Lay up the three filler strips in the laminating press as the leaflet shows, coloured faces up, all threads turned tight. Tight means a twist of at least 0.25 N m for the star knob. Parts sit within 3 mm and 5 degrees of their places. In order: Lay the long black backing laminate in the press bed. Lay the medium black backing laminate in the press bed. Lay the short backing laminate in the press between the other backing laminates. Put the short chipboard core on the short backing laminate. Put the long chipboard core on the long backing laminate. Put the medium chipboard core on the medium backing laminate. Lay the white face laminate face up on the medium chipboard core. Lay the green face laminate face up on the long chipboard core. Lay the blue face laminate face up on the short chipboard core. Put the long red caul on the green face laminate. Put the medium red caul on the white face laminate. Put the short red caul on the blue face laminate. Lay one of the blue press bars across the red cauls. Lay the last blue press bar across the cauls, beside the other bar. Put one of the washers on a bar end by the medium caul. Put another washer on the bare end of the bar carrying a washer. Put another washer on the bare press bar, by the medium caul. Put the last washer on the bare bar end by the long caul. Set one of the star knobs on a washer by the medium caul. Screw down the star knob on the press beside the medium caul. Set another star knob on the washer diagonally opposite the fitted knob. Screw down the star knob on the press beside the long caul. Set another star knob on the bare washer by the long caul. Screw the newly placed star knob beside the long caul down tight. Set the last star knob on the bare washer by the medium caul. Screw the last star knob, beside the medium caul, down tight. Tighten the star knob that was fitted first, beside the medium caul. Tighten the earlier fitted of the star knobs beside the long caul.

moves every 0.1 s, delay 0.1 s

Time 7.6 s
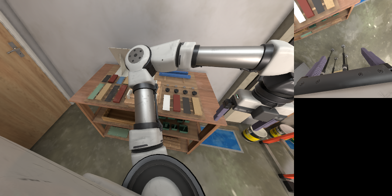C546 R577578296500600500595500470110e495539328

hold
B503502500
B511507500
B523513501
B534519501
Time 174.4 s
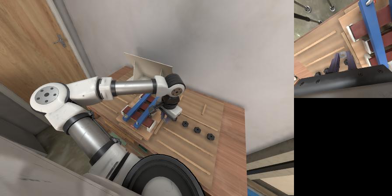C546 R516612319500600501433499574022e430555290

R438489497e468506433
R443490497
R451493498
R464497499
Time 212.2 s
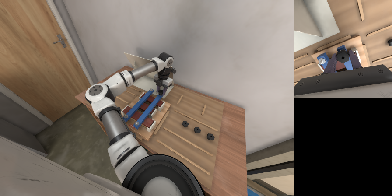C546 R522617375500600500574500433048e453571319

hold
R499500500500488500500
R499500500500467500500
R500500500500453500500
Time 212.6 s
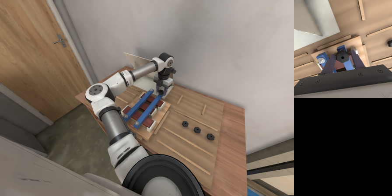C546 R522617375500600500583500444048e453570319

R500500500500448500500e500499500
R500500500500448500500
R500500500500448500500
R500500500500448500500
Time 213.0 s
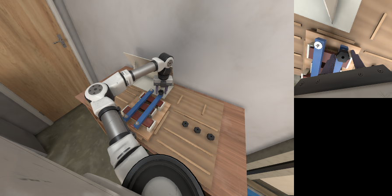C546 R522617375500600500598500518048e453569319

R500499500500448500500
R500500500500448500500
R500500500500448500500
R500500500500448500500
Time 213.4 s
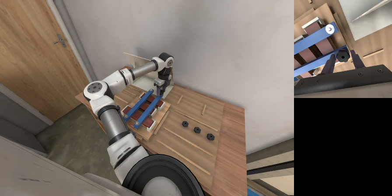C546 R522617375500600500556501583048e453567319

R500500500500448500500e499499499
R500500500500449500500
R500500500500449500500
R500500500501448500500
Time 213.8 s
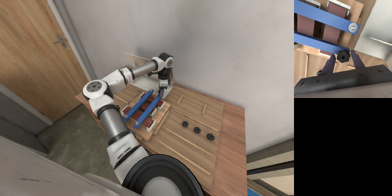C546 R522617375500600499482500598048e453565319

R500500500501448500500
R500500500500460500500
R500500500500481500500
R500500500500495500500
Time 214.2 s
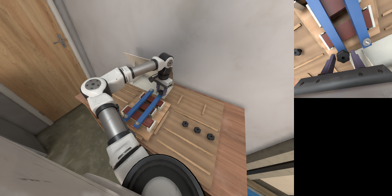C546 R522617375500600500426500567048e453563318

hold
R500500500500500500480
hold
hold
hold
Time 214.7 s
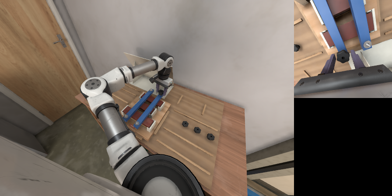C546 R522617375500600500425500566043e453563318

hold
hold
R500500500500512500500
R500500500500533500500
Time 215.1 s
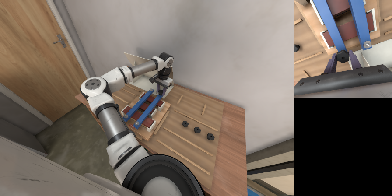C546 R522617375500600500426500568037e453563318

R501500500500547500500
R501500500500551500500
R501500500499552500500
R501500500499552500500
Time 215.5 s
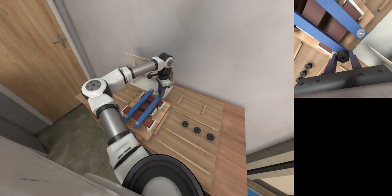C546 R522617375500600500486500599037e453565319

R501500499500552500500
R501500499500552500500
R501500499499552500500
R501500499499552500500
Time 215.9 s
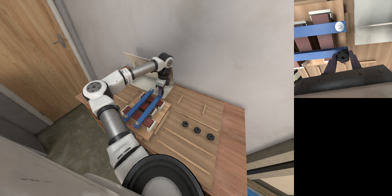C546 R522617375500600500560500580037e453567319

R500500499500552500500
R500500499500553500500
R500500499500552500500
R500500499500552500500e502506502
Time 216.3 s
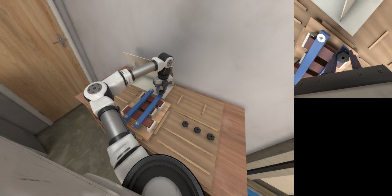C546 R522617375500600500599500513037e453569319

R500500499500552501500
R500500499500552501500
R500500499500540500511
R499500499500519500500
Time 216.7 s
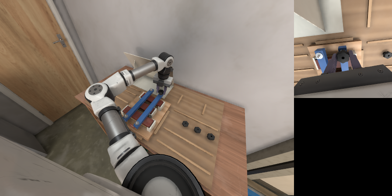C546 R522617375500600500581500441037e453571319

R499500499500505501500
hold
R500500500500488500500
R500500500500467500500
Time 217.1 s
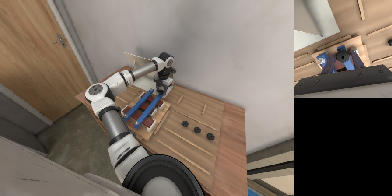C546 R522617375499600500576500435048e453570319

R500500500500453500500
R500500500500449500500e500498500
R500500500500448500500
R500500500500448500500
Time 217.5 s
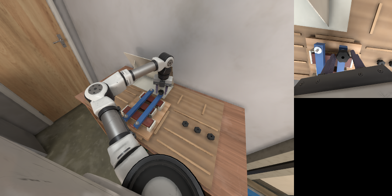C546 R522617375500600500600500499048e453569319

R500500500500448500500
R500500500500448500500
R500500500500448500500
R500500500500448500500e500500500
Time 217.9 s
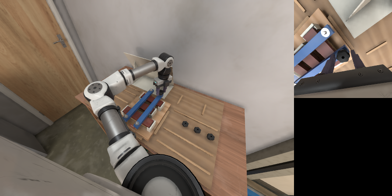C546 R522617375500600500572501570048e453567319

R500500500500448500500
R500500500501448500500
R500500500501448500500
R500499500500449500500
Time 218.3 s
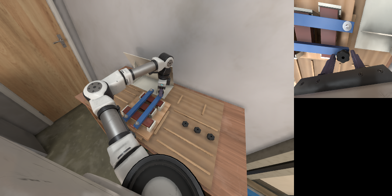C546 R522617375500600500501500600048e453566319

R500500500500449500500
R500500500500448500500
R500500500500459500500
R500500500500481500500
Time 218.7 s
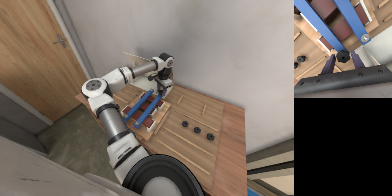C546 R522617375500600500432500573048e453563318

hold
R500500500500500500500
R500500500500500500480
hold
hold
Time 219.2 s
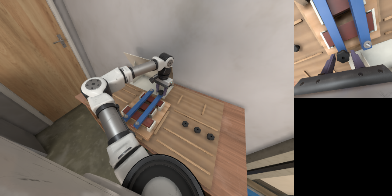C546 R522617375500600500425500566048e453563318

hold
hold
hold
R500500500500512500500
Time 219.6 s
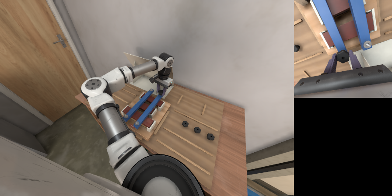C546 R522617375500600500425500566037e453563318

R500500500500533500500
R500500500500547500500
R501500500500551500500
R501500500500552500500
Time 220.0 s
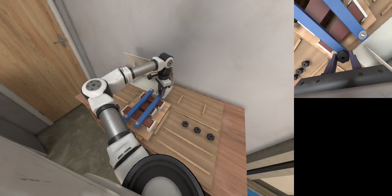C546 R522617375499600500477500597037e453565319

R501500500500552500500
R501500499500552500500
R500500499499552500500
R500500499499552500500
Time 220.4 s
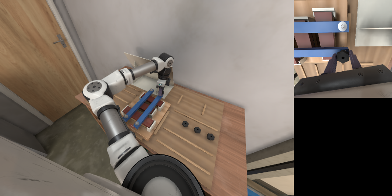C546 R522617375500600500553500585037e453567319

R500500499499552500500
R501500499499552500500
R500500499499552500500
R500500499499552500500
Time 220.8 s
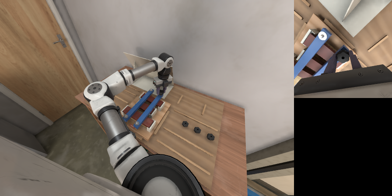C546 R522617375500600500597500523037e453569319

R500500499499552500500e502507502
R500500499499552500500
R500500499499552501500
R500500499500540501500
